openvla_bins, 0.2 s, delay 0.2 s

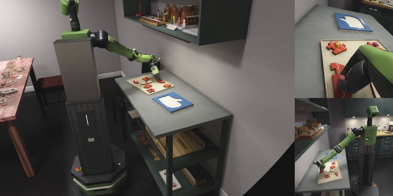R 122 -181 2118, 39 81 44, 1 48 -88, 5, tips 15 33 124, 15 62 125, 6 43 75, -10 41 66. Base. Camera 835, -5 -89 -45

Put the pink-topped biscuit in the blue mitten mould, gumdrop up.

128 125 126 128 128 128 1 128 128 128 128 126 128 128 128 127 128 128 126 128 128 128
